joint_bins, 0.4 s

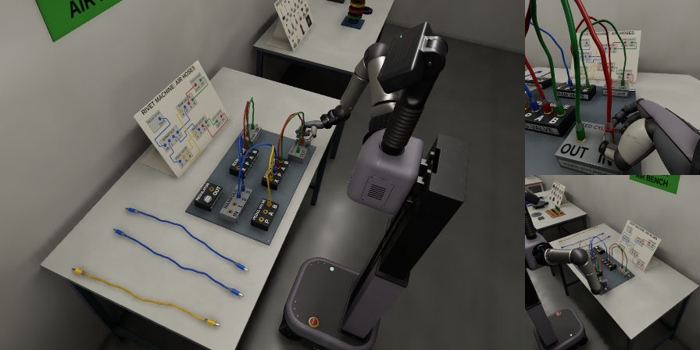R joints 141 55 -33 114 81 -48 -113, 372 -290 65, 13 74 -66, 99 -17 1, 2, tips 14 28 91, 16 48 93, 6 37 53, -8 36 47. Torso joints 825. Base. Camera 112 802 1118, 24 -61 -76, -91 -41 4

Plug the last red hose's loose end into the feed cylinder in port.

125 133 130 126 127 128 125 0 128 128 128 128 128 128 128 128 128 128 128 128 128 128 128 128
